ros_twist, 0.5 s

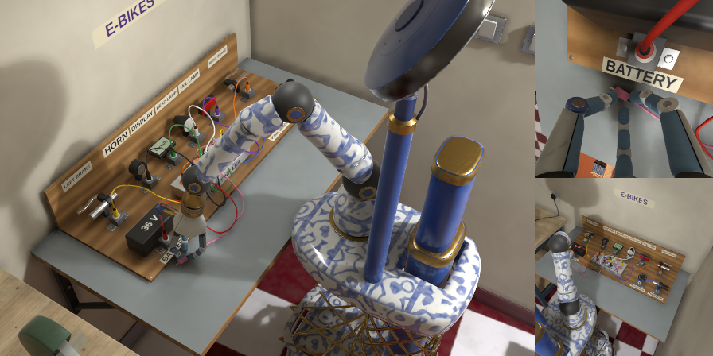R 412 346 32, 8 26 -96, -28 -92 -27, 20, tips 0 -18 147, 16 9 147, -16 9 147. Base. Camera -342 1078 1387, 38 -58 -72, -84 -54 -1

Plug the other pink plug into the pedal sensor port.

twist: {linear: {x: 0.001, y: 0.001, z: -0.024}, angular: {x: 0.00, y: 0.00, z: 0.00}}
gripper: {position: 0.020}
thumb: {thumb_x: 0.000, thumb_y: 0.000, thumb_z: 0.000}
index: {index_x: 0.000, index_y: 0.000, index_z: 0.000}
middle: {middle_x: 0.000, middle_y: 0.000, middle_z: 0.000}
cmd_vel: {linear: {x: 0.000, y: 0.000}, angular: {z: 0.000}}
